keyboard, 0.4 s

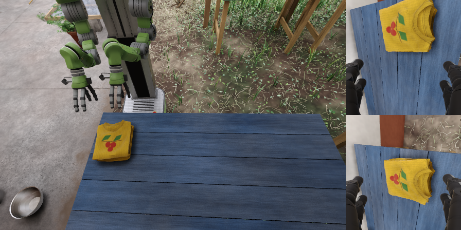R -491 696 548, 2 85 -52, -4 52 85, 126, tips 18 -74 147, 18 74 147, -18 74 147, -18 -74 147. L -311 695 559, -2 85 -52, 5 52 85, 126, tips 19 74 147, 18 -74 147, -18 -74 146, -18 74 146. Base. Camera 1750, -5 83 55, 100 6 0

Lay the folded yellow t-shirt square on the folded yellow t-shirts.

R> d1 r30 s8 i2 L> d6 r29 s9 i2
